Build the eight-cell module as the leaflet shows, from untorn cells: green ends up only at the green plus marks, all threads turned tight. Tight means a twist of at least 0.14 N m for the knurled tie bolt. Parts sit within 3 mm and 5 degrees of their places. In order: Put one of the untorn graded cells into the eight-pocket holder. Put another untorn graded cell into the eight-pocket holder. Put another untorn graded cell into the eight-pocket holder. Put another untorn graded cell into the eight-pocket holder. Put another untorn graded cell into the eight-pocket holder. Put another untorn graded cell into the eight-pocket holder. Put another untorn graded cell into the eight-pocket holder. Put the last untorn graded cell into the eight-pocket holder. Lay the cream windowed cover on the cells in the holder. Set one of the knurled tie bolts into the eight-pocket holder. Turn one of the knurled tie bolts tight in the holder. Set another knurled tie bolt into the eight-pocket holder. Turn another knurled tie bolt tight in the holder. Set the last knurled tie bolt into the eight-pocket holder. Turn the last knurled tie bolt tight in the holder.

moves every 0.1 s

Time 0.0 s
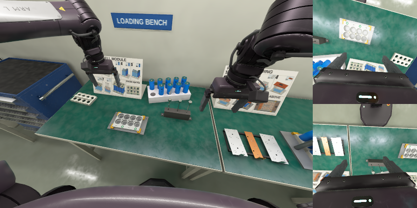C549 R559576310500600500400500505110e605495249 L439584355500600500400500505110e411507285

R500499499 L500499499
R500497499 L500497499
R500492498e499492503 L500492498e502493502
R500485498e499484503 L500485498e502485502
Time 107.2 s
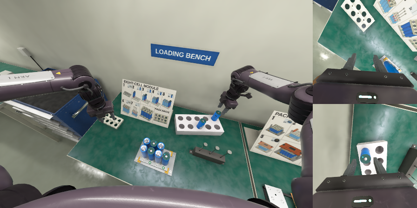C549 R613642360500600500494500400052e604548289 L432627330500600500596500529053e386532277

R500499498500501500500
hold
hold
hold
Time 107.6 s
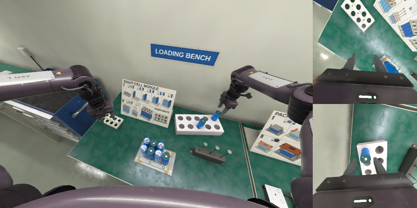C549 R613642360500600500493500400052e603548289 L432627330500600500596500529053e386532277

R499499498
hold
R499501498
R499512497
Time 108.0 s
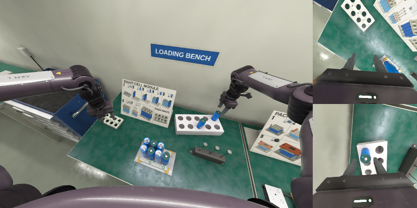C549 R613642360500600500493500400052e603548290 L432627330500600500596500529053e386532277

R499522497
R499527497
R499524497
R499514497
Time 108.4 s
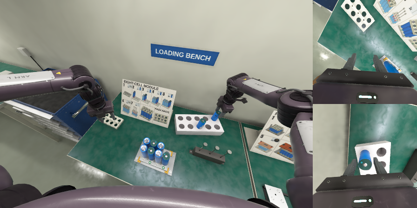C549 R613653360500600500493500400052e601554291 L432627330500600500596500529053e386532277

hold
hold
hold
hold
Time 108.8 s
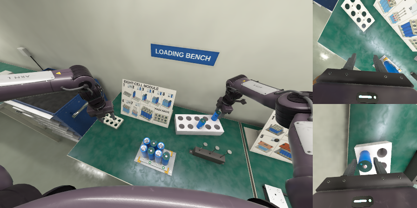C549 R613654360500600500493500400052e601555291 L432627330500600500596500529053e386532277

hold
R499499498
R498499497
hold
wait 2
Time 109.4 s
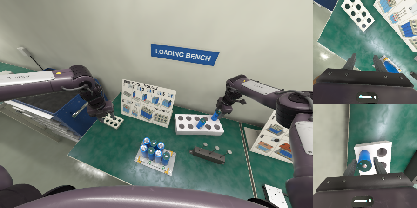C549 R613654360500600500493500400052e601555291 L432627330500600500596500529053e386532277

R500499498500500500460
R500499498500500500460
R499499498500500500460
hold
R499499497500500500460
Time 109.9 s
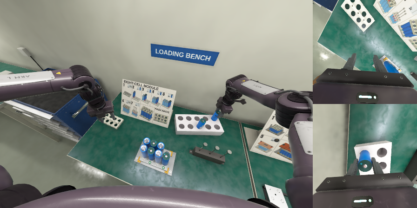C549 R613654360500600500493500400039e601555291 L432627330500600500596500529053e386532277

hold
R500489497e498493502
R500472498
R499456499
